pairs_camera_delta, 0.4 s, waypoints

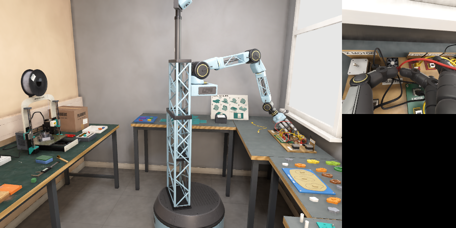R 1037 138 2052, 65 76 -7, -23 11 -97, 3, tips 0 -15 159, 30 95 176, 0 12 162, -30 94 177. Base. Camera 635, 0 -98 -21

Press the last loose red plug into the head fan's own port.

position x=-5 y=+4 z=+15 rotation rx=-0.1 ry=+0.0 rz=-0.1 grip=-3 thumb thumb_x=+0 thumb_y=+20 thumb_z=-14 index index_x=+0 index_y=-1 index_z=+1 middle middle_x=+0 middle_y=-31 middle_z=-23 ring ring_x=+0 ring_y=+1 ring_z=+0 | base forward=+0 left=+0 turn_left=+0.0
